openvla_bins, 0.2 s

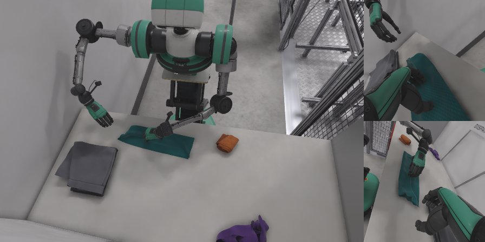R -426 -12 1166, 9 50 86, 73 56 -39, 48, tips 15 16 124, 21 78 125, 4 78 125, -12 79 122, -27 81 109. L -159 96 1212, 6 47 88, 95 23 -19, 53, tips 15 -13 124, 21 -81 125, 4 -81 125, -12 -82 122, -28 -83 109. Base. Camera 1950, -8 -49 -87

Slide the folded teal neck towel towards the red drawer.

128 128 128 128 128 128 129 128 128 128 128 128 128 128 128 128 128 128 128 128 128 128 128 129 131 128 128 128 141 128 128 128 128 128 128 128 128 128 128 128 128 128 128 128 128 128 128
